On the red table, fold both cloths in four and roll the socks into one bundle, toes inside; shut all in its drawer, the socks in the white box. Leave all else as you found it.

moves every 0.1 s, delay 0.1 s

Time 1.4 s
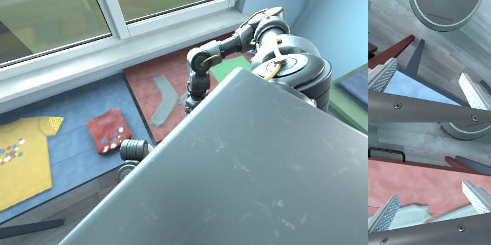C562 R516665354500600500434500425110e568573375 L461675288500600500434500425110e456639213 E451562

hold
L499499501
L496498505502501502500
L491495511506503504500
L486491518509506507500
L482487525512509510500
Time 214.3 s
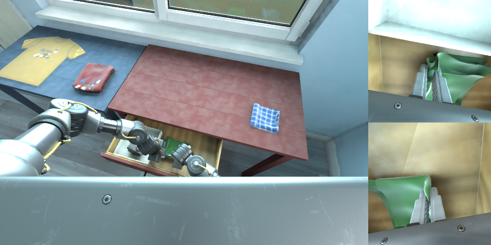C561 R493709307487598517473513405005e561641252 L473709313520598507527487595010e408603312 E500561

Re513498522
Re511496524
Re509495525
R500500500e507493527
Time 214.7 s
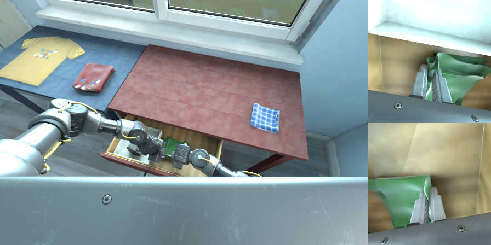C561 R493709307487598517473513405005e566640262 L473709313520598507527487595010e408602312 E500561

Re506492530
Re504490532
Re503488535
Re501485537
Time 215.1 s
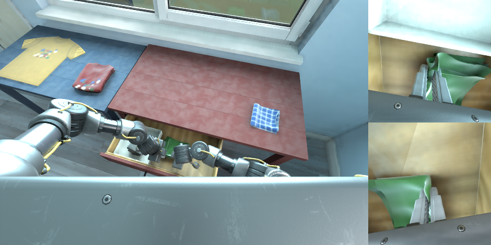C561 R493709307487598517473513405005e568636275 L473709313520598507527487595010e408603312 E500561

Re499482538
Re496480539
Re493477540
R500500499e490475539
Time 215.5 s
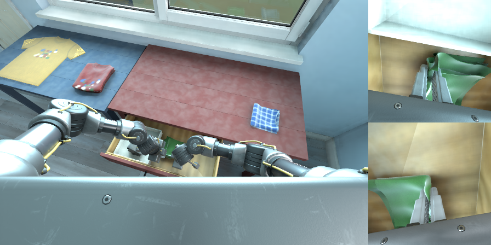C561 R493709307487598517473513405005e567628291 L473709313520598507527487595010e408603312 E500561

Re488474536
R501500500
hold
hold
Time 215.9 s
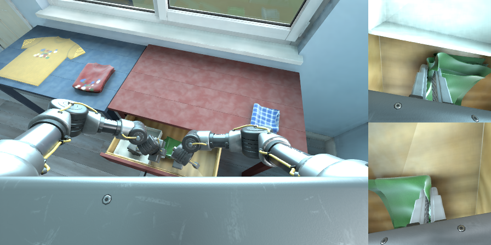C561 R493709307487598516473512404005e565621300 L473709313520598507527487595010e408603312 E500561

R500500500500500500531 L500500500500500500526
R500500500
hold
hold
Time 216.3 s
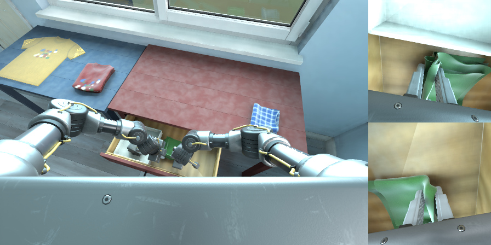C561 R493709307487598516473512404034e564621300 L473709313520598507527487595034e408603312 E500561

hold
hold
hold
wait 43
R500498500e499497503 L500498500
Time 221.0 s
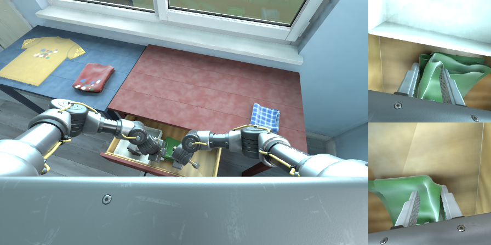C561 R493709307487598516473512404036e564621300 L473709313520598507527487595036e408603312 E500561

R500486498499500500500e500496505 L499486498499500500500
R499471495e502496506 L499471496498500501500
R501460497498500501500 L498460498498500501500
R504456501497500501500 L497457502497500501500e493471516
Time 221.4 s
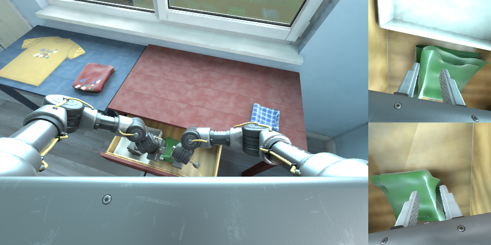C561 R493699306486598515473511404036e565619302 L472699312519598506527489596036e406597314 E500561

R507453506496500501500e500477524 L496453508496500501500e495465518
R510453509496500500500e500462537 L496452513496500501500e496463518
R512452511496500500500e501450544 L495451515496500501500
R512452510496500500500e503445542 L495452515496500502500
